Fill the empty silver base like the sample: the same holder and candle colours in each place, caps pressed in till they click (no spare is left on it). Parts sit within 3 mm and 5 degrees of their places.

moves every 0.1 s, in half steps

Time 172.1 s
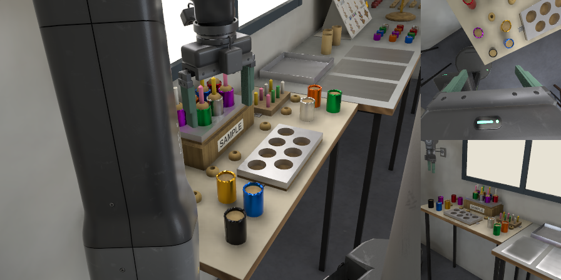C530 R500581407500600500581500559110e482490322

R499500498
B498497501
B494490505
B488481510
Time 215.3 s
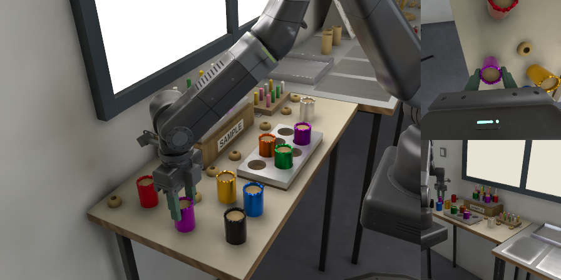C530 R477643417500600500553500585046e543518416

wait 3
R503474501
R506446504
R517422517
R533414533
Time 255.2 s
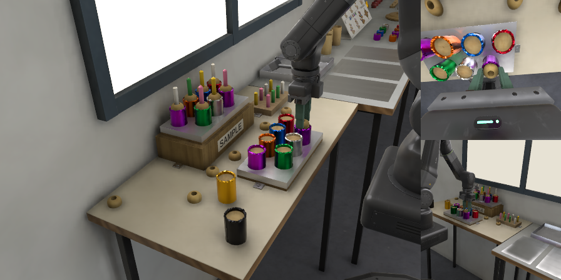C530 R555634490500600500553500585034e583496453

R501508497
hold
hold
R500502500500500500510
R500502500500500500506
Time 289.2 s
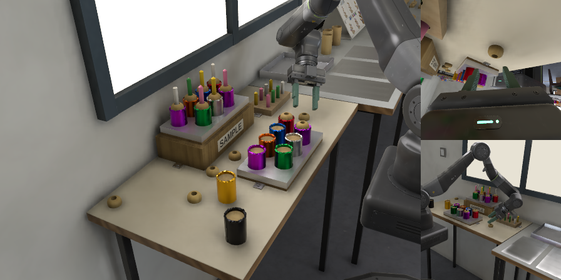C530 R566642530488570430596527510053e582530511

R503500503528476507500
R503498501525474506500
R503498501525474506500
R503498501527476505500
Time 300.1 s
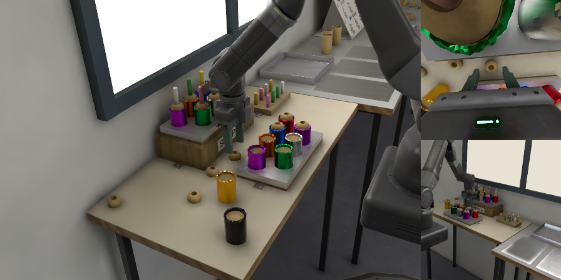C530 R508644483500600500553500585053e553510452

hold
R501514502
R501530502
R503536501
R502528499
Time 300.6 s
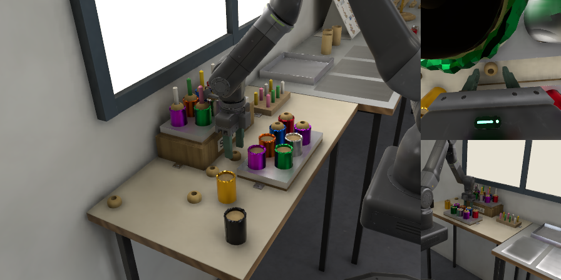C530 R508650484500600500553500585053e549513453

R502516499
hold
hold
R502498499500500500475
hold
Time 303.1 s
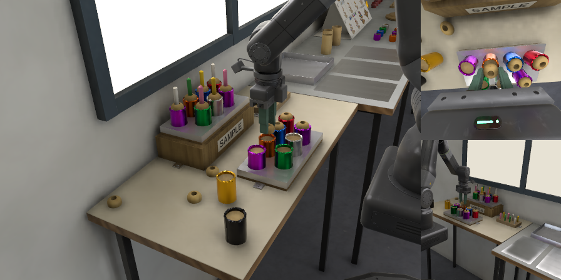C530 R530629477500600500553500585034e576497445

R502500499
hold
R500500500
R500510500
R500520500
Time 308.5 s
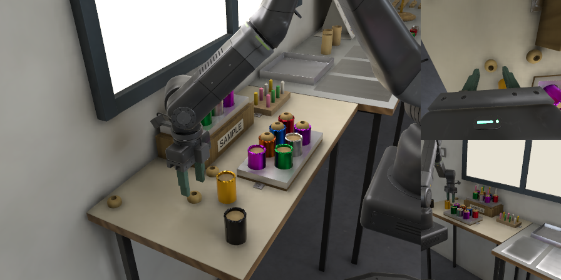C530 R481645440500600500553500585052e542517428

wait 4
R503496501
hold
hold
hold
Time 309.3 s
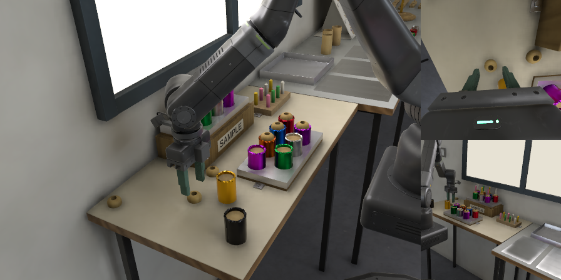C530 R481644440500600500553500585052e542517428

R503514501
R504530501
R504536499
R502530499
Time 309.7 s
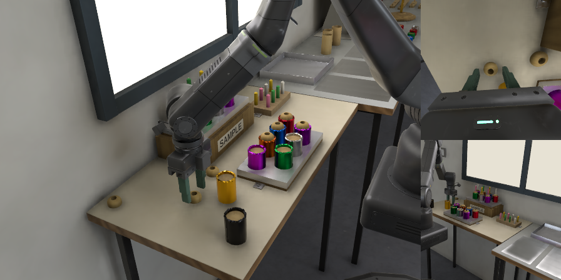C530 R481650440500600500553500585052e539519428

R503516501
hold
hold
R502498499500500500475
hold
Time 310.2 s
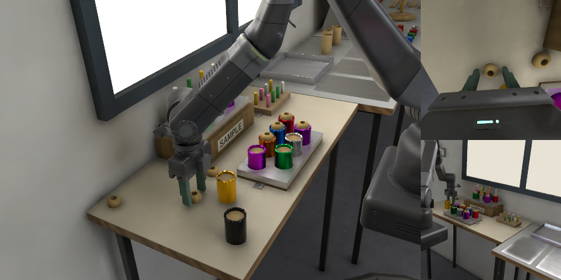C530 R482652440500600500553500585052e538521428

hold
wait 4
R503498501500500500491
hold
hold
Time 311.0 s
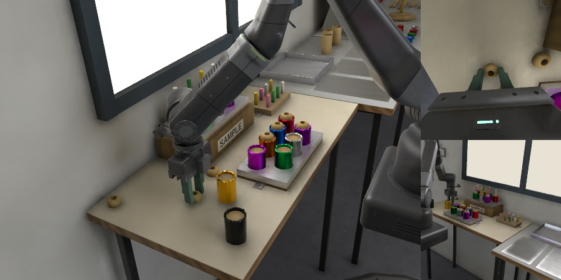C530 R482652440500600500553500585034e538521428

R503476501
R505450502
R515422505
R527410510
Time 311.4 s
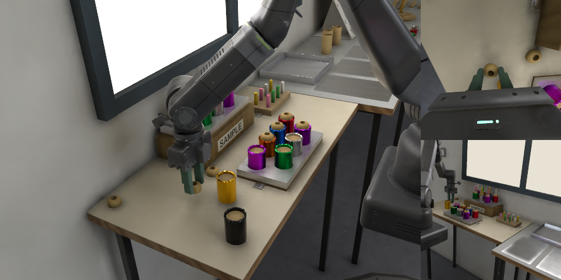C530 R483642441500600500553500585034e544515428

R547412517
R564428526
R582452533
R592474537
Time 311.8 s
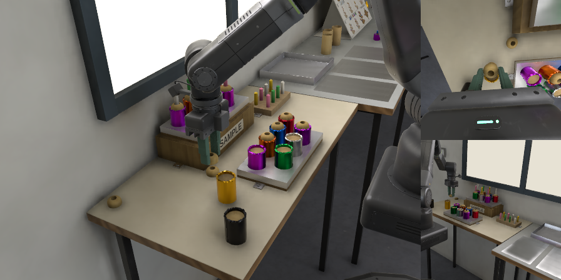C530 R495627446500600500553500585034e560504431

R597492540
R597502540
R597506540
R597506540
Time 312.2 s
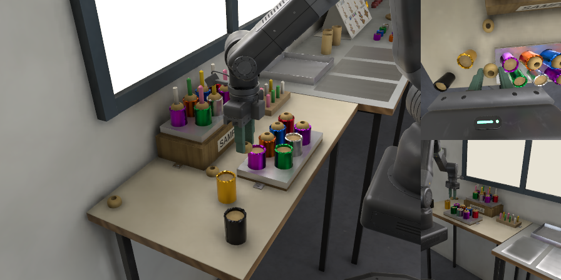C530 R516627454500600500553500585034e573497435

R596506538
R593508535
R577506530
R554504521
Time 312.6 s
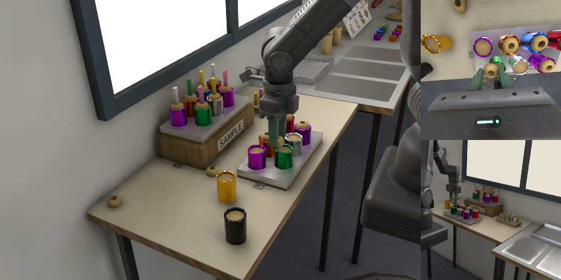C530 R535628461500600500553500585034e583494438

R527502511
hold
hold
hold
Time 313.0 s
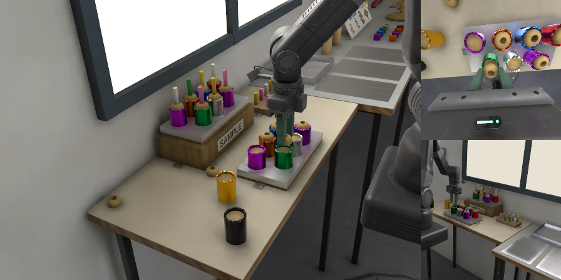C530 R539629463500600500553500585034e584493438

hold
hold
hold
R500500500
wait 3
R500510500
R500520500
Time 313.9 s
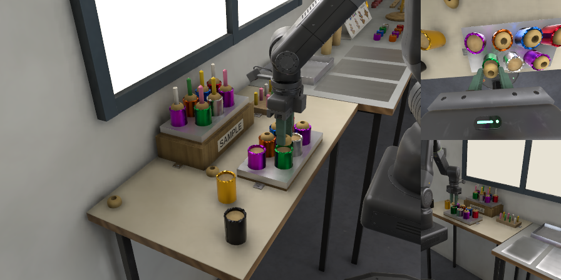C530 R538629463500600500553500585034e583494438

R500522500
R502518499
R502514499
R502512499
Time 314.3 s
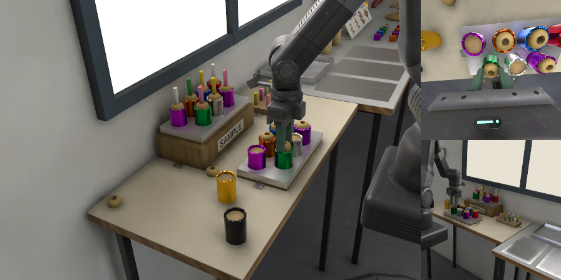C530 R538634462500600500553500585034e579495439

R502508499
hold
hold
R500502500500500500510
R500502500500500500506
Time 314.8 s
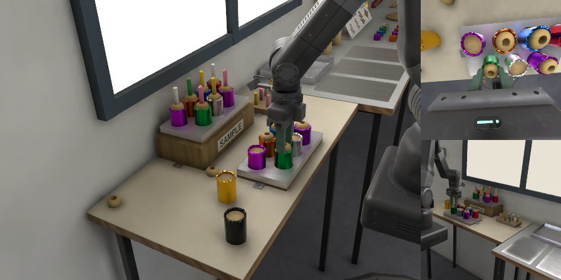C530 R538635462500600500553500585034e578496439

hold
hold
R503500501
hold
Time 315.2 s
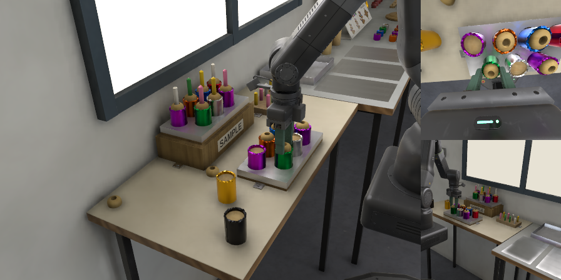C530 R538635462500600500553500585040e577496439

R502498499
R502486499
R502476499
R500482500
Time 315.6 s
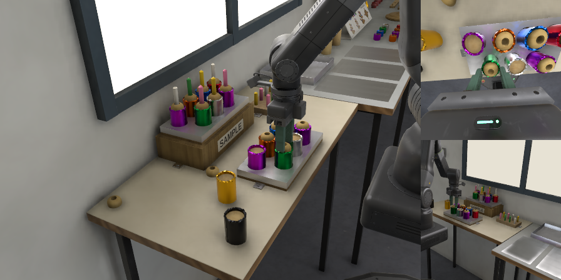C530 R538632462500600500553500585040e580495439

hold
hold
R501498502500500500482
hold
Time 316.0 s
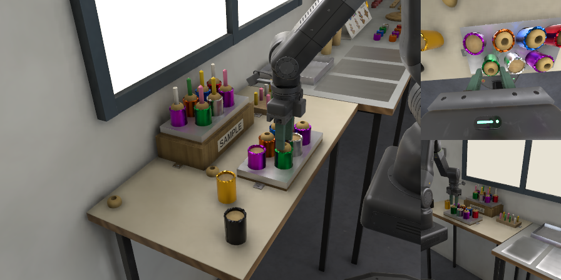C530 R538632463500600500553500585040e581494439

R502500499
hold
hold
hold
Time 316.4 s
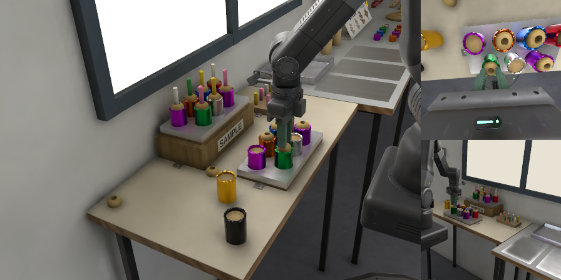C530 R538632462500600500553500585022e581494438

hold
R500504500
R500510500
R500512500
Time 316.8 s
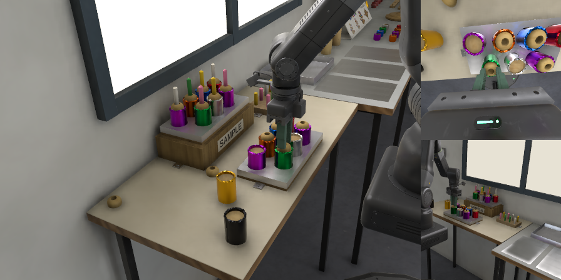C530 R538632462500600500553500585023e580495439

R503514501
R503518501
R502520499
hold
hold
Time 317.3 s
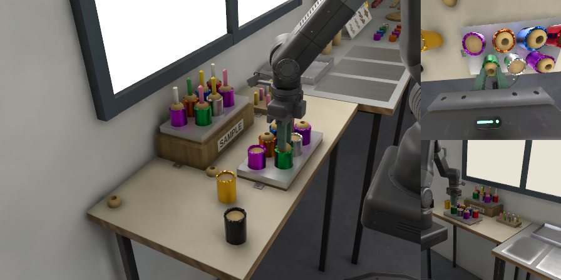C530 R538633463500600500553500585023e580495439

R500494500500500500500
R493468498501500502529
R468444492502500506500
R438438486503500508500
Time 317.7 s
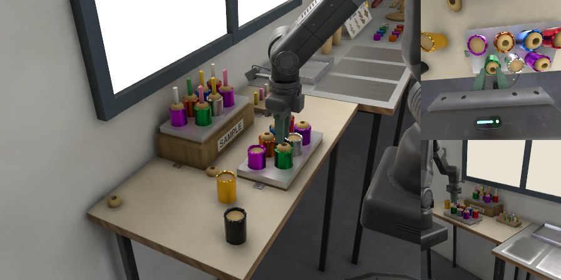C530 R535627462498600501553500585032e586493437

R412462480505500507500
R397492479505500507500
R392514477505500509500
R394522476505500509500
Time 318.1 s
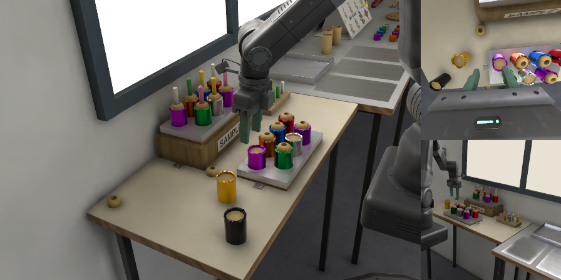C530 R514623458493600505553500585052e577496435

R396524475503500509500
R396526477503500509500
R396526477506500511500
R395526478506500511500
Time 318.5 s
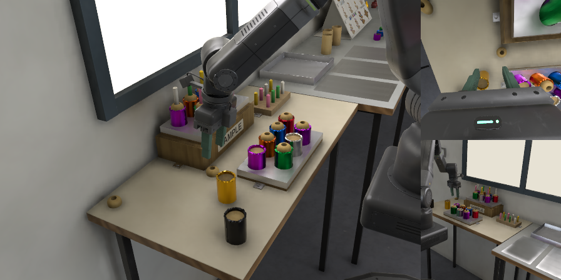C530 R491629453487599509553499585052e560503432

R396526477503500509500
R396526477503500509500
R396526477505500509500
R396524477506500511500
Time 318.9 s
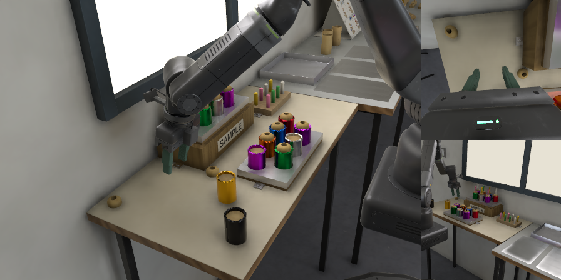C530 R468635448481597512553500585052e545514429

R397524479506500511500
R398524477503500509500
R398524477503500509500
R402524480505500509500
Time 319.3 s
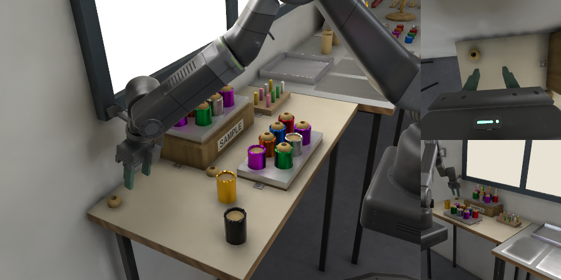C530 R445641443475596516553500585052e532527425

R420518484505500509500
R443512488503500508500
R470504494
hold
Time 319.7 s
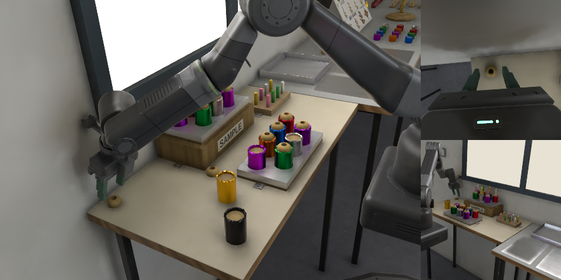C530 R432644440471594518553500585052e525537423

hold
hold
hold
hold
R503496501
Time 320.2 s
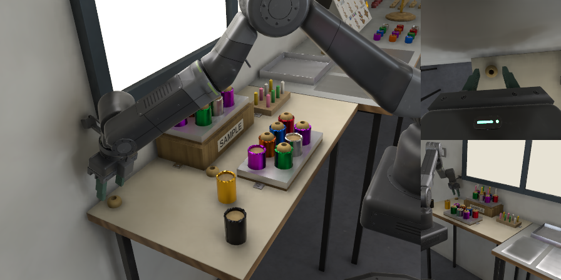C530 R432644440471594518553500585052e525537423

hold
hold
hold
R504514501
R504530501
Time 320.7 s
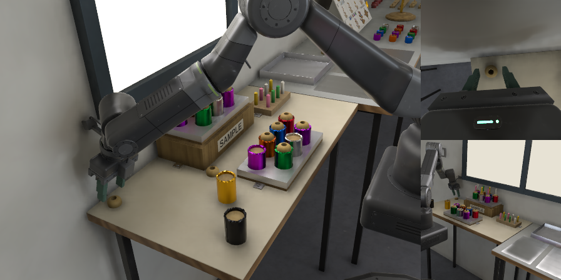C530 R432646441471594518553500585052e525537423

R503534501
R503528501
R503516501
hold
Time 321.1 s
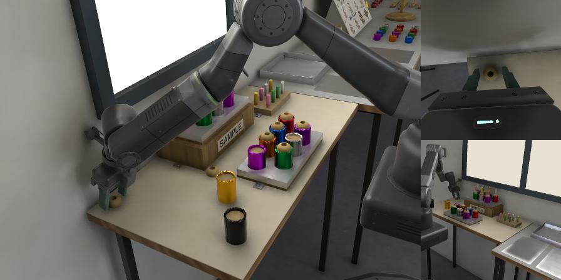C530 R432651441471594518553500585052e523541423

hold
R502498499500500500475
hold
hold
hold
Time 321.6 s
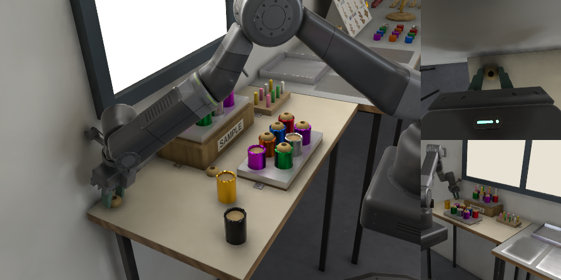C530 R432651441471594518553500585034e523541423

hold
hold
R503496501500500500492
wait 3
R514476504
